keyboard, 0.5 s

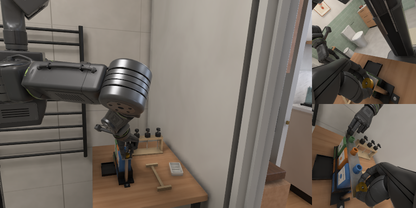R -103 388 741, 0 100 0, 41 0 91, 15, tips 13 26 104, 21 54 105, 4 53 104, -8 34 51, -18 33 45. L -169 386 964, 0 100 0, 17 -1 99, 16, tips 13 -25 104, 20 -55 105, 5 -52 104, -9 -35 47, -18 -36 43. Base. Camera 517, 1 23 97, 100 -4 0

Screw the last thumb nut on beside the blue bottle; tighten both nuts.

R> w1 e19 x15 thumb 0 -1 1 index 0 1 0 middle 0 1 1 ring -1 0 -3 little 0 1 -1 L> e17 z3 thumb -2 24 9 index 2 -16 5 middle 1 -10 4
